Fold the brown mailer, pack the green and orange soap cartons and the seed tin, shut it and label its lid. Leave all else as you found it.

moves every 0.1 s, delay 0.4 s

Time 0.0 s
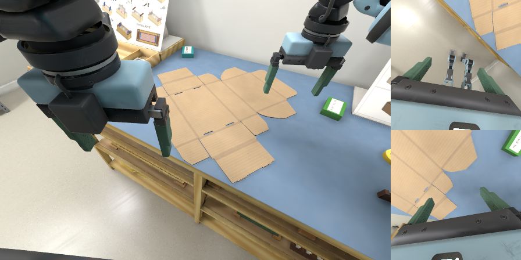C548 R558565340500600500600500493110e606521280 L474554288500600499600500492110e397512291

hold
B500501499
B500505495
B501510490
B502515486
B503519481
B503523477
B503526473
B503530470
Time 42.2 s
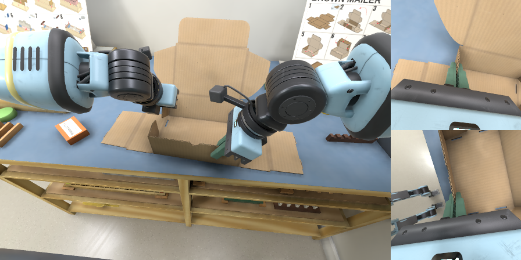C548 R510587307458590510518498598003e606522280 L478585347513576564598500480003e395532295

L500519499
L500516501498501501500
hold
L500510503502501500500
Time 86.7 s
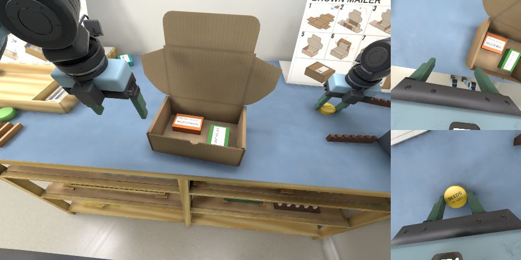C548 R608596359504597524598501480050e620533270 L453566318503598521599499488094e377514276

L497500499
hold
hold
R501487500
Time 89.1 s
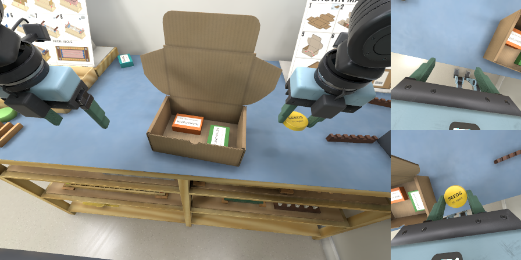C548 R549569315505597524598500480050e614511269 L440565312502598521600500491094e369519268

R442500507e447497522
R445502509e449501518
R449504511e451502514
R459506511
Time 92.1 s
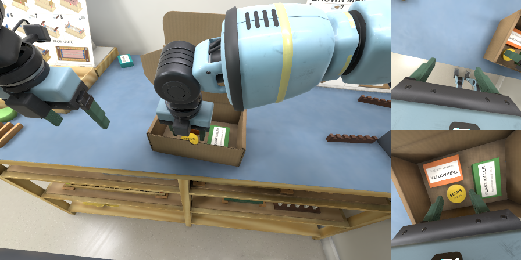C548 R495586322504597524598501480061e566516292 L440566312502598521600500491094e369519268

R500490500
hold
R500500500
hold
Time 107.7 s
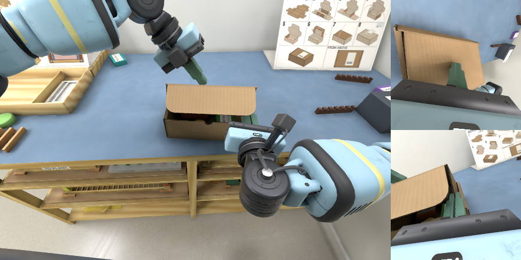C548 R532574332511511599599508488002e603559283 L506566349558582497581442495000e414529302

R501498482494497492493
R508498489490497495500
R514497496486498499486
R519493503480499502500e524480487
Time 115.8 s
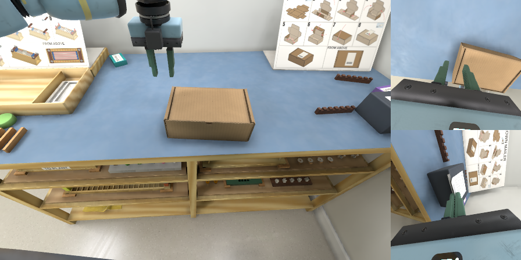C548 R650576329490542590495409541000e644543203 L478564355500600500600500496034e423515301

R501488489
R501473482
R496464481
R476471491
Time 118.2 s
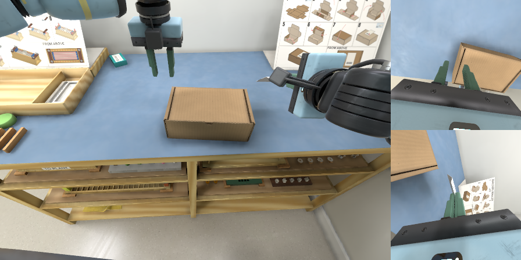C548 R547557343502542591501409542000e620540272 L478564355500600500600500496034e423515301

R449503485e452500523
R458504486e458501517
R469503489e469501511
R484502494e484500505
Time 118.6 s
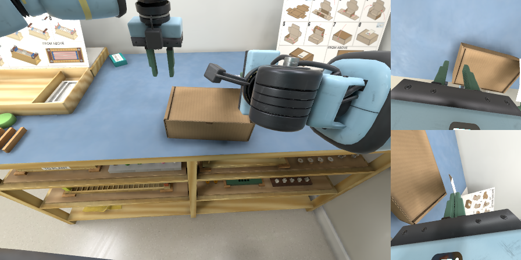C548 R522557342504542591502409542000e597538288 L478563355500600500600500496034e423514301

R495500498
hold
hold
R509501500
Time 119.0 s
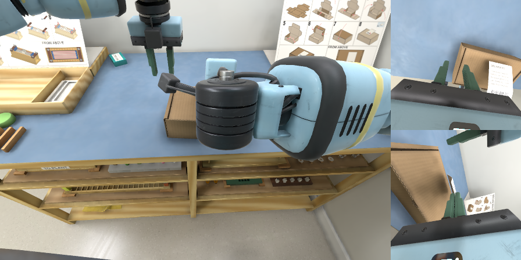C548 R508557337504542591502409542000e584538293 L478563355500600500600500496034e424514300

R516503500
R513507500
R504511500 L503501500
R499514499 L514504500
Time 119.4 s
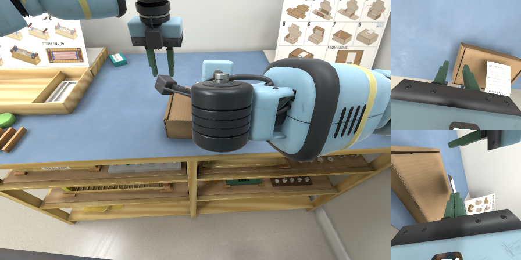C548 R509558337504542591501409542000e585538292 L478563355500600500600500496034e424514300

R499515497 L529507499
R500516496 L546509498e538504503
R501517494 L556511498e550506502
R500517494 L556514498e554510500
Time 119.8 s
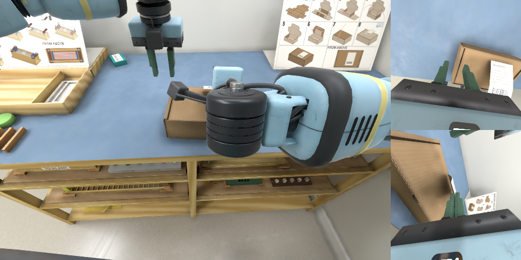C548 R513561337504542591502409542000e588540291 L479564355500600500600500496034e424515301

R500515494 L550517498
R499511496 L535521499
R499508498 L521523499
L508521500
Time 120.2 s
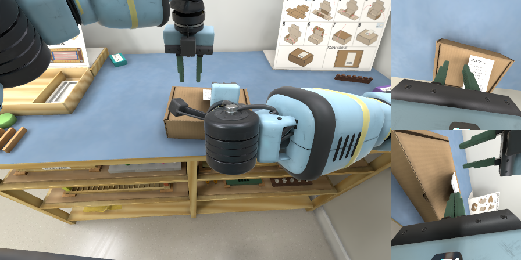C548 R512570335504542591502409542000e588545292 L502569354499600500600501496034e445518302

R500501500500501500510 L502515500
L500508500
R500498498
R500496490
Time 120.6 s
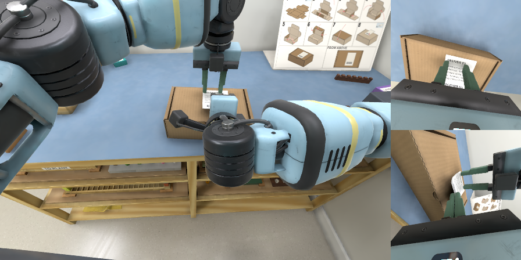C548 R512573333504542591502409542000e587548291 L513578354499600500600501496034e456525302

R499495482e497494502
R500496486e497497501
Re498500500
hold
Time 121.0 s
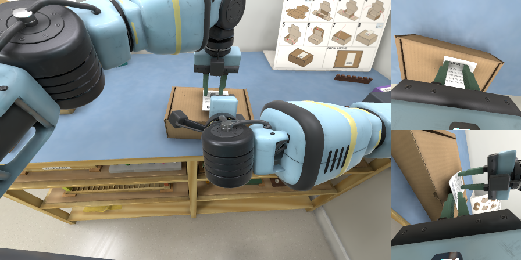C548 R512572332504542591502409542010e587548292 L513579354500600501600500496034e455525302

R500501501
hold
hold
R500501501
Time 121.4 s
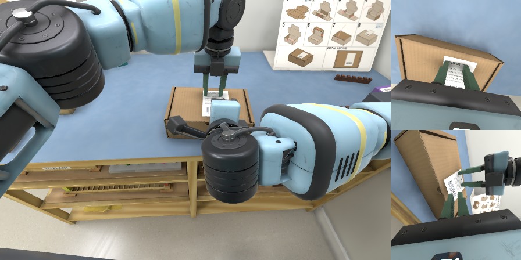C548 R512571328505542591502409542010e586547292 L513579354500600501600500496034e455525302

R500501502
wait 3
R515488507500500500512
R531478514500500500526 L500505500
R546479519 L500500499
R553486522499500500520e554489472 L500495496
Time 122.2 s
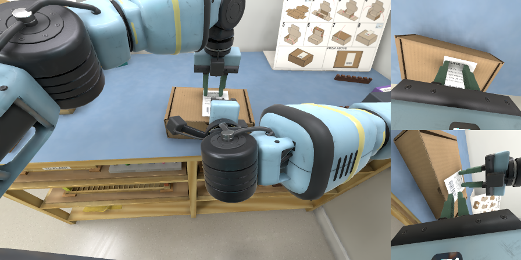C548 R512572328505542591502409542010e586547292 L513579354500600501600500496034e455525302

R556488523e554490466 L499494482e484488500
R556488521500500500514e550495463 L498497469
R557490517501500500500e545498460 L497504474
R559494515501500500511e543499456 L499511489
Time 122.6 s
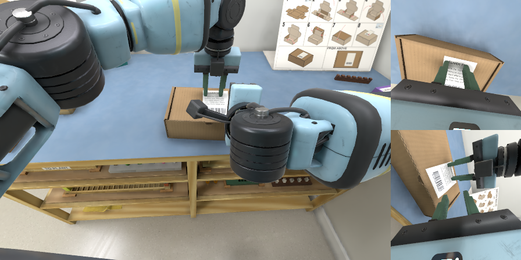C548 R524565333505542591502409542036e599543287 L513579354500600501600500496034e455525302

R556496513e536500458 L500510499
R551495511500500500506e527499463
R540497508 L500501500
R529497506 L500496497
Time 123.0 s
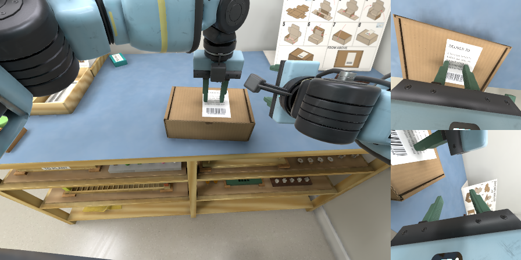C548 R551559343505542591502409542070e625540267 L512579344500600501600500496034e447520303

R515499503 L500495482
R505499501 L499497468
L498504474
L499510490
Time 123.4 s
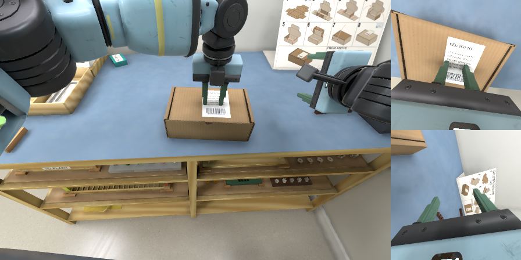C548 R571558347504542591502409542081e633540254 L512579344500600500600500496034e446520303

L500510499
hold
hold
L498492500
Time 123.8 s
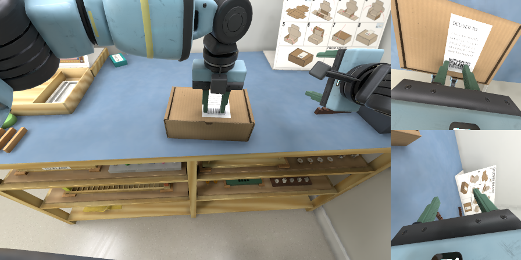C548 R573557348504542591502409542081e634540253 L512579334500600501600500496034e441519303

L493478500499501500511e494487496
L475472498e476482495
L455476495500500500521e457484494
L444482495e447489492
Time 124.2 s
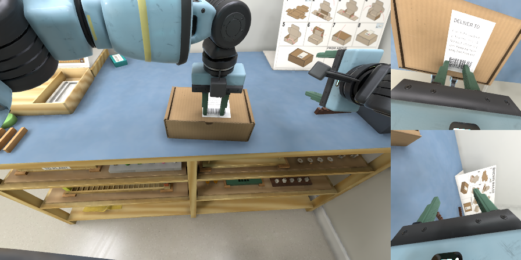C548 R573558348504542591502409542081e634540253 L512579334500600501600500496034e441519303

R499500500 L442486495499500500511e447494490
L442486494e447495486
L444486494500500500509e450496483
L448488495e456498482
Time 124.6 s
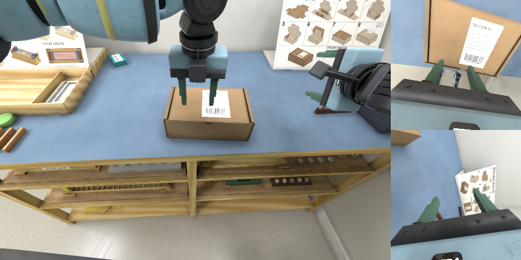C548 R573557348504542591502409542081e634540253 L495568332500600501600500495056e425511300

L453489496499500501504
L464492496499500501500
L474494497
L487497499
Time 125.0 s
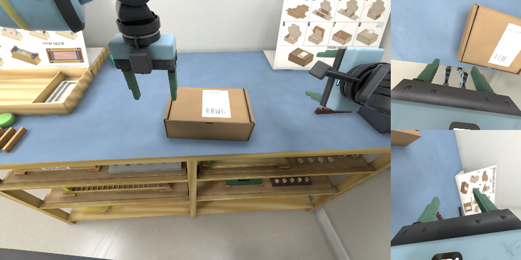C548 R573557348504542591502409542081e634540253 L471562330501600501600499495076e402510292

L496499500
hold
hold
hold
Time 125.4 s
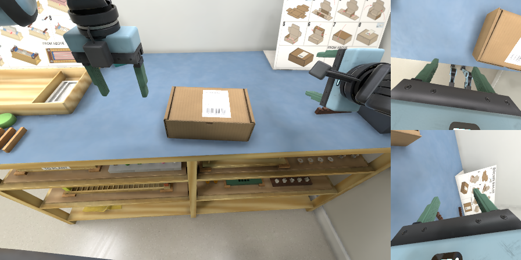C548 R573557348504542591502409542081e634540253 L459559329500600500600500495080e393511288

hold
hold
hold
hold
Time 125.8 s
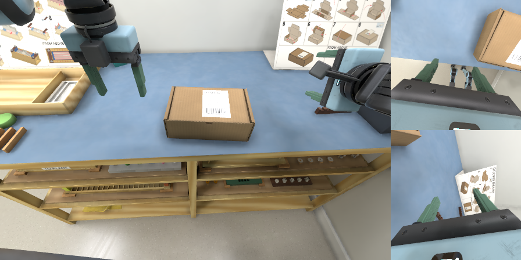C548 R573557348504542591502409542081e634540253 L459559329500600500600500495080e393511288

hold
hold
hold
hold
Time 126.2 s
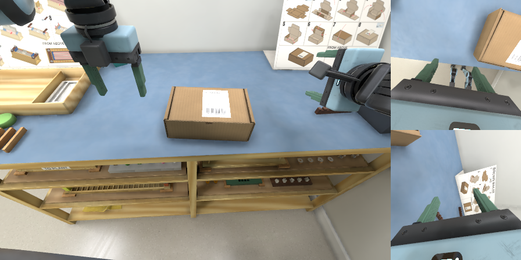C548 R573557348504542591502409542081e634540253 L459559329500600500600500495080e394511288

hold
hold
hold
hold
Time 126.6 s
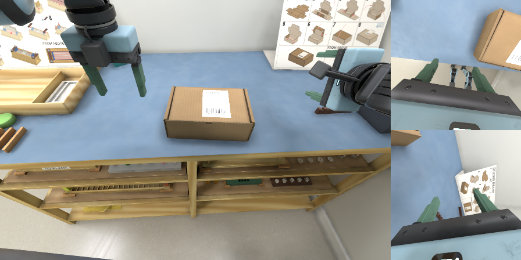C548 R573557348504542591502409542081e634540253 L459559329500600500600500495080e394511288

done
